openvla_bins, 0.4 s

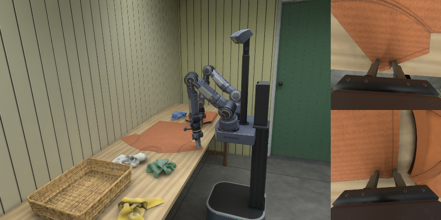R 348 149 2308, 5 96 28, 40 -28 87, 40. L 261 282 1857, 17 96 22, 40 -27 87, 39. Base. Camera 1612, -5 -96 -28

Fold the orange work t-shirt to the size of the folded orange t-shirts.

126 130 123 127 128 129 53 130 126 132 127 128 127 47 128 128 128
